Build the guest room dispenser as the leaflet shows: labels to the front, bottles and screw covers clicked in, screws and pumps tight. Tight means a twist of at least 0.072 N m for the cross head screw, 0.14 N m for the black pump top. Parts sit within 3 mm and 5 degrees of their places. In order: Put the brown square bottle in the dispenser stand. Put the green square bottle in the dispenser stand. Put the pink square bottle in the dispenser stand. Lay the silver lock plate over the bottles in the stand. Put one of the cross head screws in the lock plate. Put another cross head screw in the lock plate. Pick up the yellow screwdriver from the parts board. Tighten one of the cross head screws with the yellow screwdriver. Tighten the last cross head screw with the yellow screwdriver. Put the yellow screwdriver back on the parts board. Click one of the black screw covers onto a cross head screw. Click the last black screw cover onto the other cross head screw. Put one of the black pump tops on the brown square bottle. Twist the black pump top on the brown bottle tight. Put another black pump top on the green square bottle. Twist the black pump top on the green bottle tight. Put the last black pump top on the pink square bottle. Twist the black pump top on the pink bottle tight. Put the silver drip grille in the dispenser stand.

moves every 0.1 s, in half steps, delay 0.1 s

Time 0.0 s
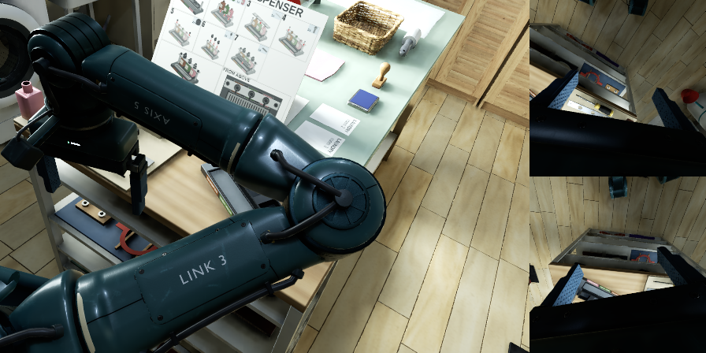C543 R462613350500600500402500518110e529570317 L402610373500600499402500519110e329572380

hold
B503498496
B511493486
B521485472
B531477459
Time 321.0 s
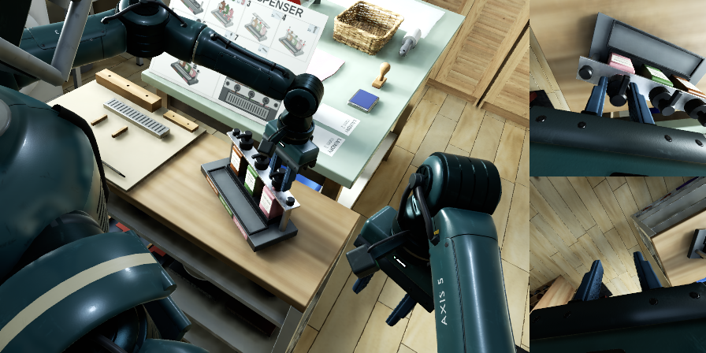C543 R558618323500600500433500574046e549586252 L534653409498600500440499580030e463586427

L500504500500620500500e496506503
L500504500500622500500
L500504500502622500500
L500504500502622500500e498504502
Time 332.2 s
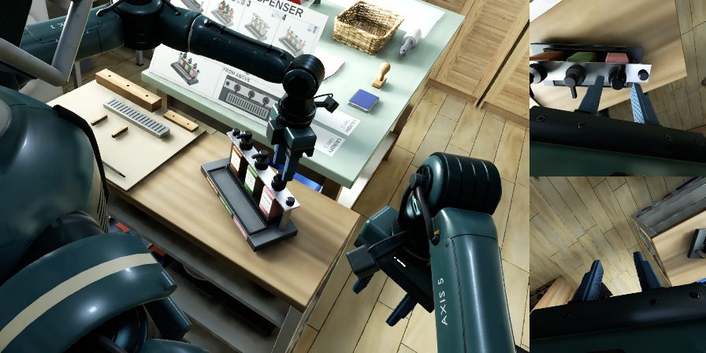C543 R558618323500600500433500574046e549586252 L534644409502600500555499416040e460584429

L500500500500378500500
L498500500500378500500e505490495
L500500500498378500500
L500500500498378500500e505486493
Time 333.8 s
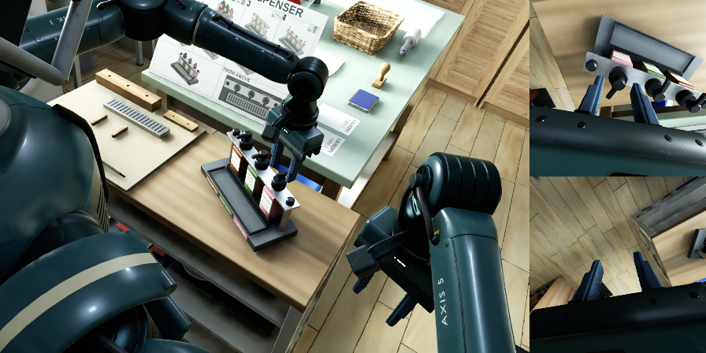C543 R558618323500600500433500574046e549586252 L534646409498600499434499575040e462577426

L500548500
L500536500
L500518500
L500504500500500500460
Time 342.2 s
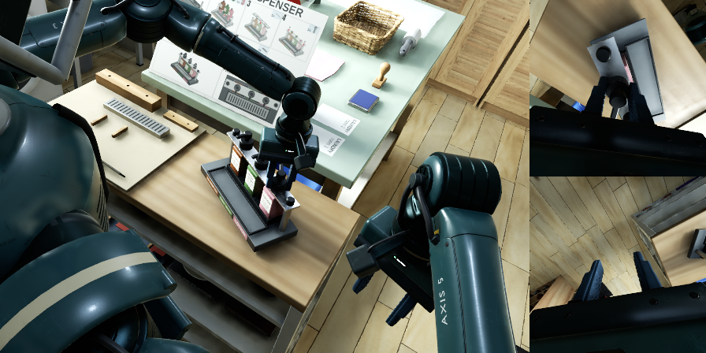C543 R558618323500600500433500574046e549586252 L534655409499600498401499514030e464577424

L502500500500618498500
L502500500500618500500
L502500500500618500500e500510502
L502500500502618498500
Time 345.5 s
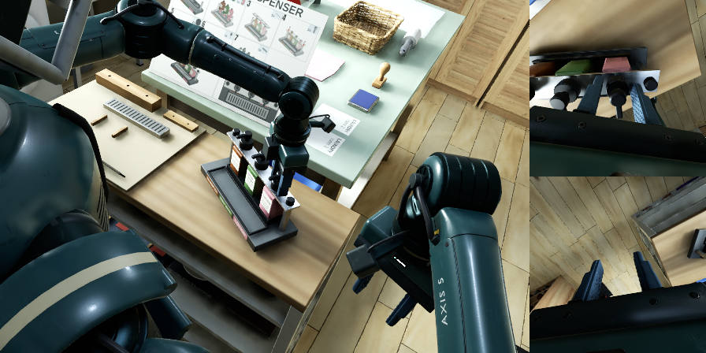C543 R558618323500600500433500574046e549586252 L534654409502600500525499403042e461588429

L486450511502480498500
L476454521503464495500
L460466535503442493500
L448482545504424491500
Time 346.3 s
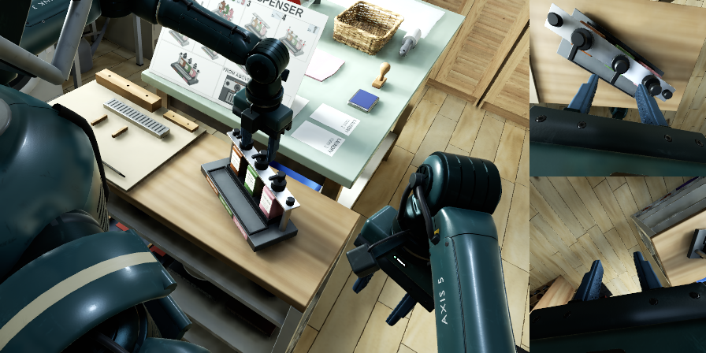C543 R558618323500600500433500574046e549586252 L519642421507599510583500445056e445575440

L431500555512406498500
L430502555512404500500e462484514
L428506555513404502500e467486511
L429508553513406505500e473492509
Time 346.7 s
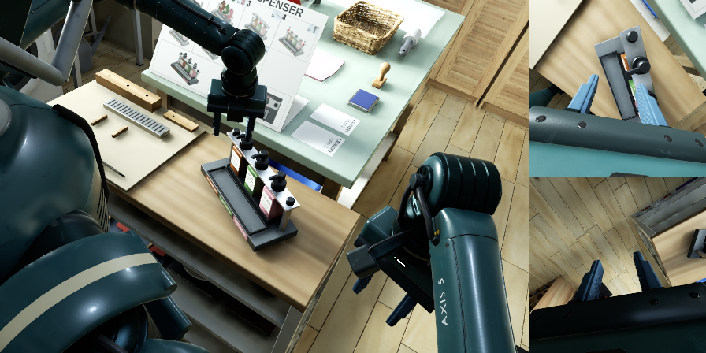C543 R558618323500600500433500574046e549586252 L505642433498598521600500509056e436572444

L427514552510406508500e476502511
L426518550510406508500e476506511
L428522547508406511500e476510511
L428524545507404513500e476512511
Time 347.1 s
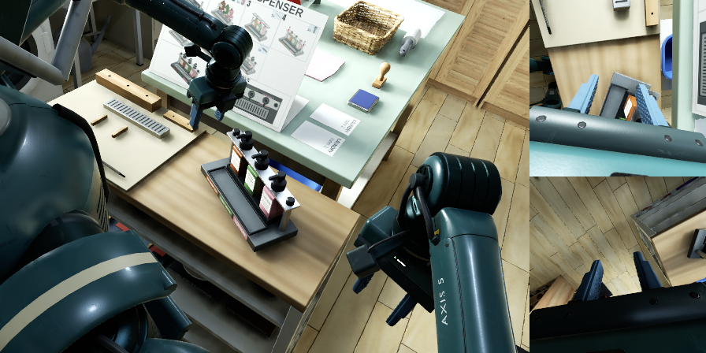C543 R558618323500600500433500574046e549586252 L489645443479595521572500569056e430572446

L428524545505406513500
L429524543503408514500
L431524543500406512500
L433524540498406513500e462522514
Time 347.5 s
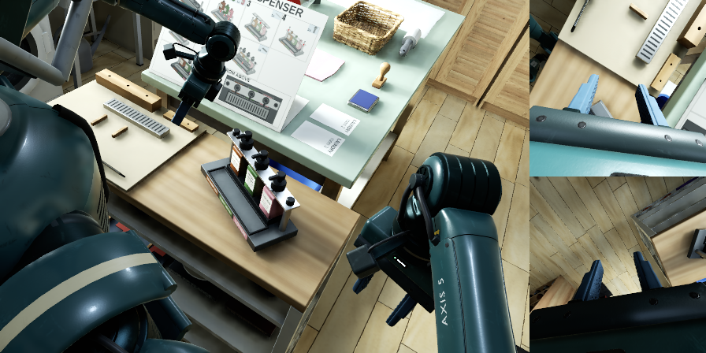C543 R558618323500600500433500574046e549586252 L474650452461592504512501599056e424575449

L433524540496406513500
L437522539494408511500
L439524541492408512500
L441522541490408510500e449530508
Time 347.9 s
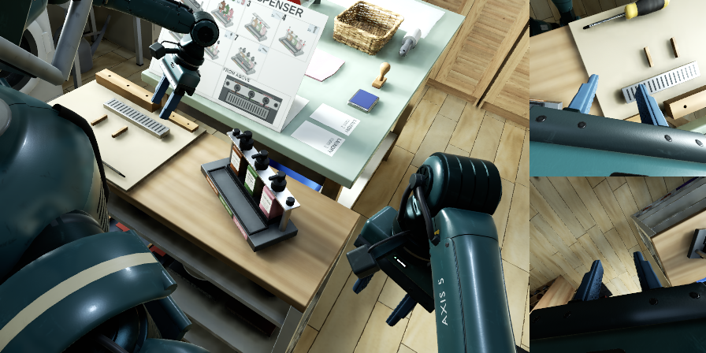C543 R558618323500600500433500574046e549586252 L460655461460588474447501585056e415581452

L443524542489406508500e446524505
L444524544489406504500
L446522546486408503500
L446522548486408501500
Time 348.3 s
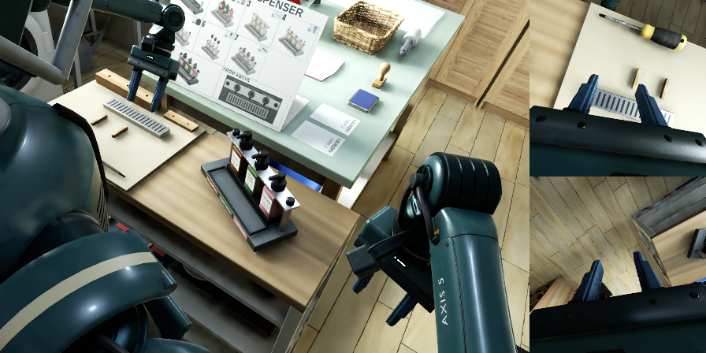C543 R558618323500600500433500574046e549586252 L447660470487582445403501524056e400589453

L451522549487408498500
L451524551487408498500
L450524553487408495500e420534479
L450522555488410492500
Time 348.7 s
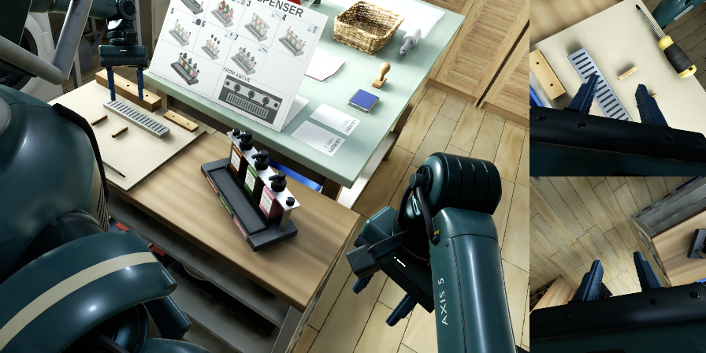C543 R558618323500600500433500574046e549586252 L438664479522577440406501467056e390594452

L453520552491418494500
L462518544493434495500
L475516529495456495500
L485512517497474496500
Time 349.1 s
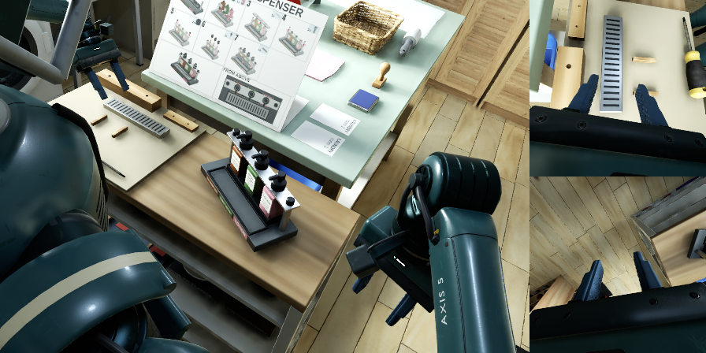C543 R558618323500600500433500574046e549586252 L428668489555572458439500420056e376598448

L493506507
hold
L500500500502500500500
hold
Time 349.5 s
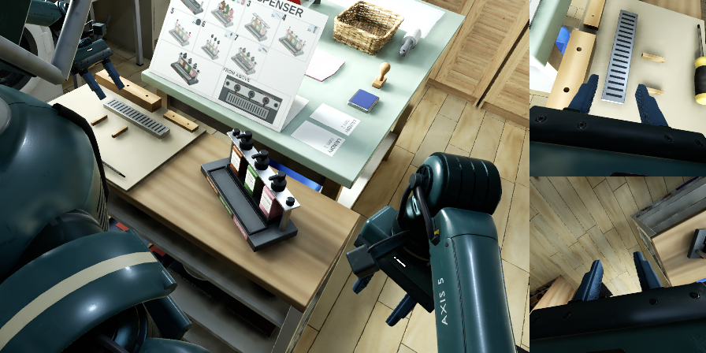C543 R558618323500600500433500574046e549586252 L426670492561571464449500414056e373599446

hold
L500506500500500502492
L500514500e502512500
L500524500e506518501
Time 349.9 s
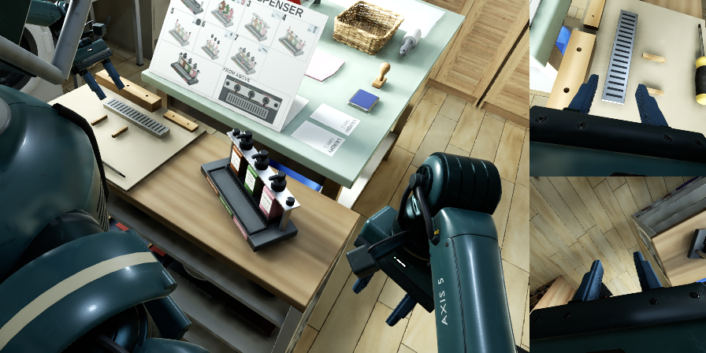C543 R558618323500600500433500574046e549586252 L426670492561571464449500414055e373599446

L500530498500502500500e511524504
L502530500e513524502
L500530500e513524504
L500524500e508518500
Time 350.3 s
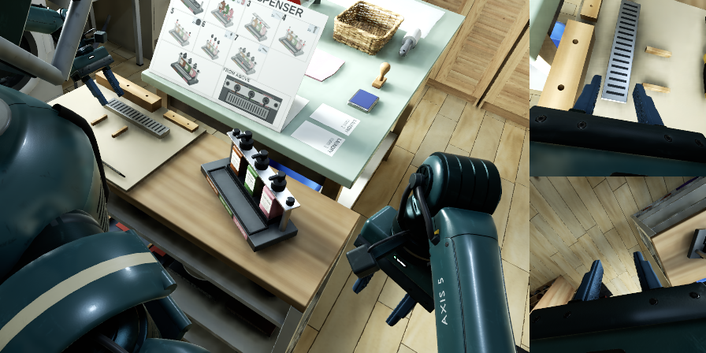C543 R558618323500600500433500574046e549586252 L426676492560571464448500414048e375603447

L502516498e504514501
L500506500
hold
hold
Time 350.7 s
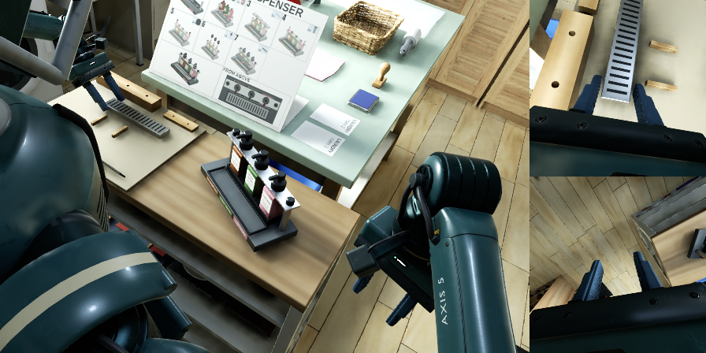C543 R558618323500600500433500574046e549586252 L426679491560571464449500414048e376606447

L500500500500500500460
L500500500500500500460
L500500500500500500460
L500500500500500500490
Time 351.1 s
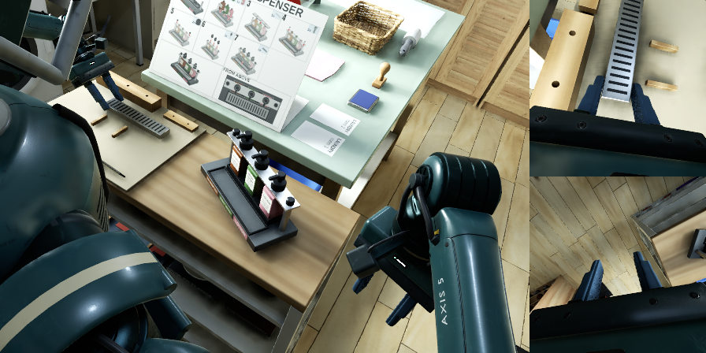C543 R558618323500600500433500574046e549586252 L426679492560571464449500414040e376606447

L500500500500500500490
L500500500498500500490
hold
hold
hold
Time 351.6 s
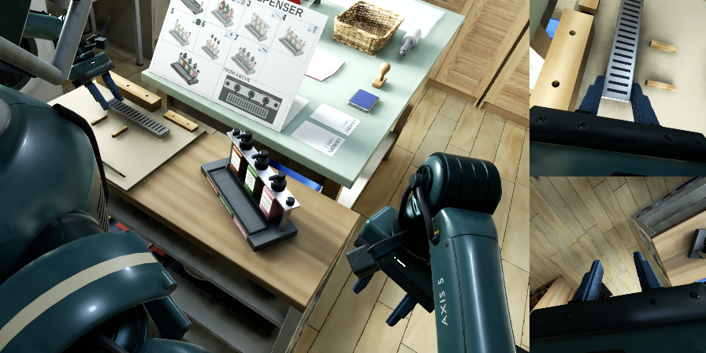C543 R558618323500600500433500574046e549586252 L426679492560571463449499414039e377606447

hold
L500494500
L502486498
L507474494
L514468487500502500500
L531466473500506498500
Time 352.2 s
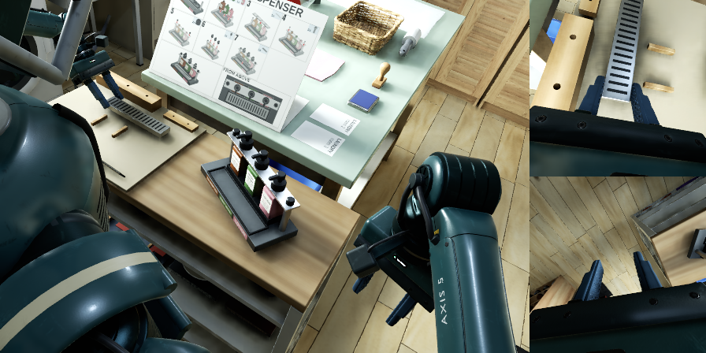C543 R558618323500600500433500574046e549586252 L427676491560571463448499414039e374604446

L549472459500510498500
L568480443500514500500
L579488435500516500500
L584490430500518500500
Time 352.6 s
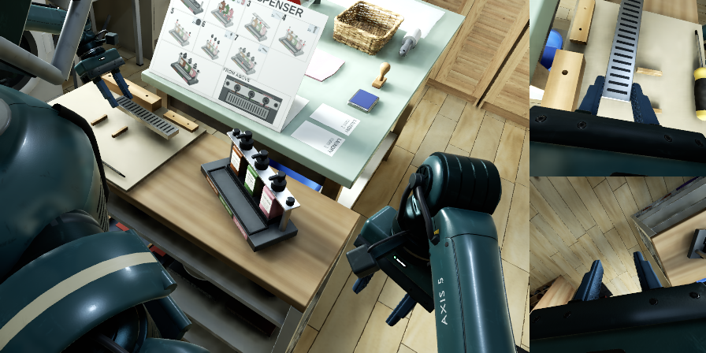C543 R558618323500600500433500574046e549586252 L438671482556572459442499419039e372601445

L585490428500518500500
L585492428500518500500
L585492428500518498500
L585492428500516498500
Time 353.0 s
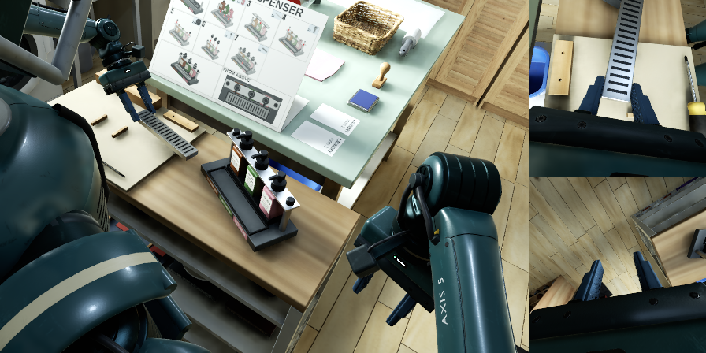C543 R558618323500600500433500574046e549586252 L454670469551572453433499426039e375602447

L583492428500516500500
L585492428500518500500
L584492430500518500500
L584492430500518500500e566506513
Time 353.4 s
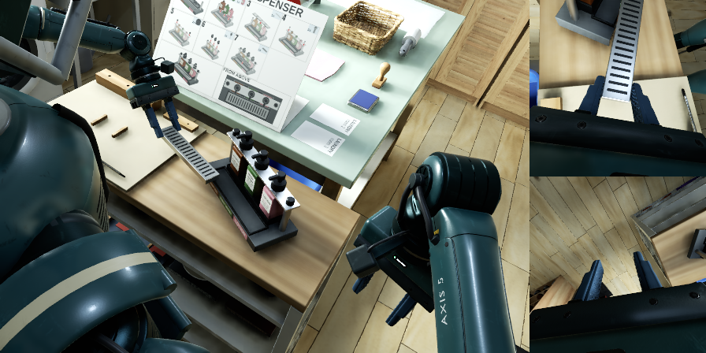C543 R558618323500600500433500574046e549586252 L474668452544573447423500436039e387605450

L580494433500516500500e572504512
L572496441500514500500
L558500452500510500500
L538500468500508500500
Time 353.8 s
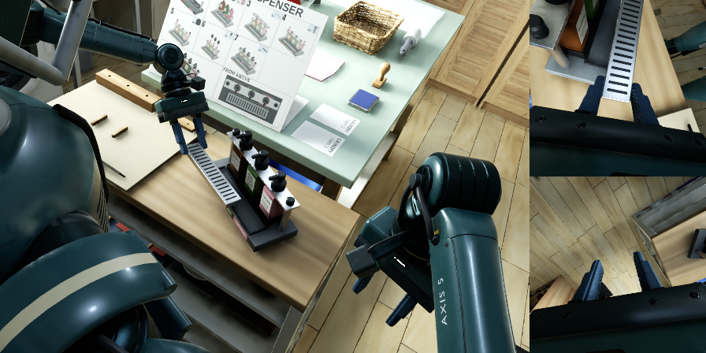C543 R558618323500600500433500574046e549586252 L488668440538573443417499444039e398605452

L521502483
L509502494
hold
hold
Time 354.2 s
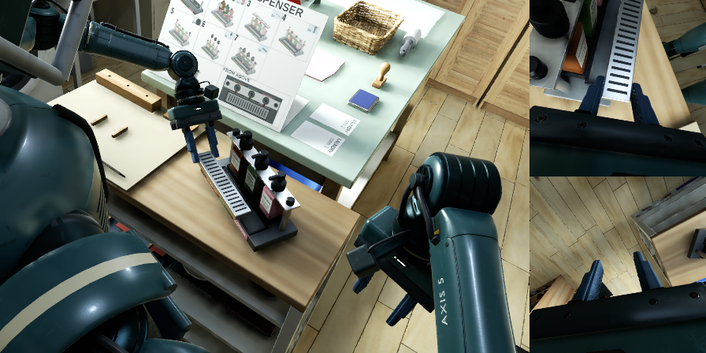C543 R558618323500600500433500574046e549586252 L494668436535574442415499447039e404606452

hold
L504502501
L509504506
L518508511498502498500
L524512516
